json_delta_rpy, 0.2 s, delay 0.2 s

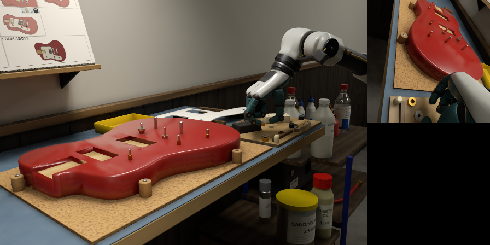R 364 -290 37, 0 0 -100, 100 9 0, 12, tips 18 28 105, 18 65 107, 6 43 74, -10 40 66, -21 40 59. Base. Camera 736 479 258, -21 -95 -24, -97 22 -4

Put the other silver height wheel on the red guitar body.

{"arm": {"position": {"x": -0.2, "y": -0.1, "z": -2.2}, "rotation": {"roll": 0.0, "pitch": -0.1, "yaw": 1.5}, "grip": 0.15}}
